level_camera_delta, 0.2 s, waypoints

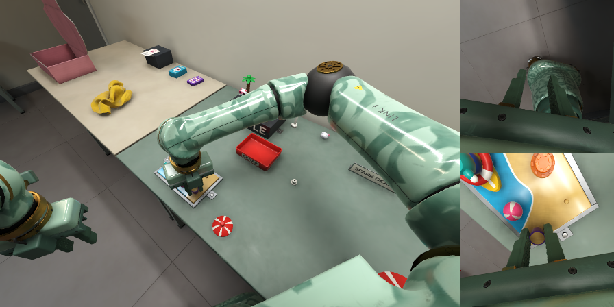R -102 464 256, -1 100 0, 90 1 43, 22. L -312 404 101, 1 100 0, 94 0 35, 34. Base. Head -20 50. Camera 497, 0 77 64, 100 0 0

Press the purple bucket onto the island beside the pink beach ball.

R500505500499499499479 L500500501500500500501 B500500500
